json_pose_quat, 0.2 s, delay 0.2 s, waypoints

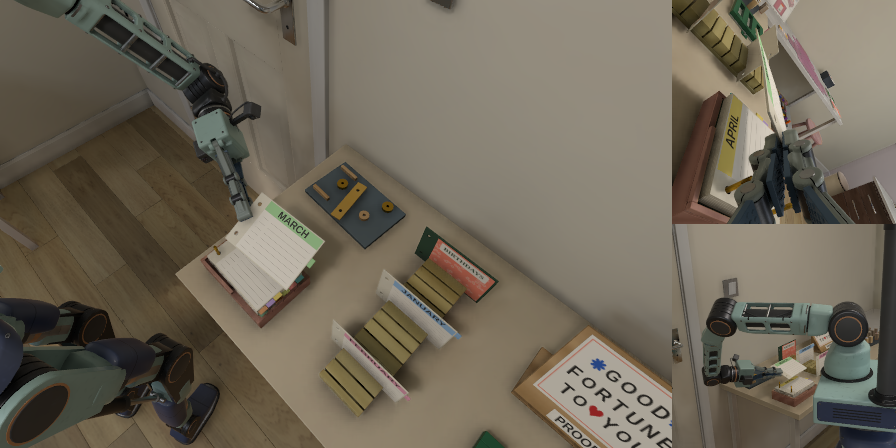R 342 -310 119, -73 -65 -20, -34 10 94, 2. Base. Camera 56 -579 676, 49 17 -86, 35 -94 2
{"arm": {"position": [0.342, -0.310, 0.119], "rotation": [0.610, 0.650, -0.420, -0.170], "gripper": 0.002}, "base": [0.000, 0.000, 0.000]}

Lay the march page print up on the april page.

{"arm": {"position": [0.318, -0.282, 0.105], "rotation": [0.594, 0.662, -0.348, -0.295], "gripper": 0.000}}
